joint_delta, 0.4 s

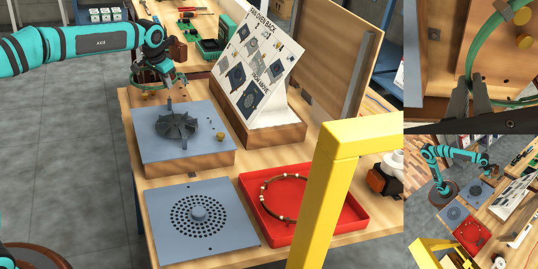R joints -4 8 92 -2 60 6, 810 42 958, 34 -1 -94, 2 100 -1, 8. Camera 26 -944 1649, 57 58 -59, 73 -68 3

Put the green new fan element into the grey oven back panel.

R562467462527569430492
